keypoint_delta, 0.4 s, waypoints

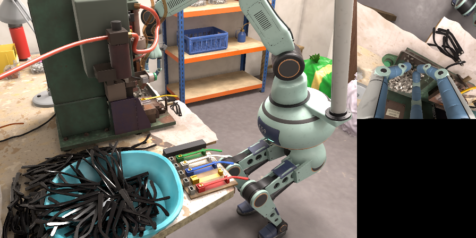R -138 498 1254, -11 99 -6, 40 -1 -92, 11, tips 0 -21 147, 8 5 146, -9 5 147. Base. Camera 593, -1 49 87, 100 3 0

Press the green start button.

R429519539500499496497500505t500500500i500500500m500500500 B500500500
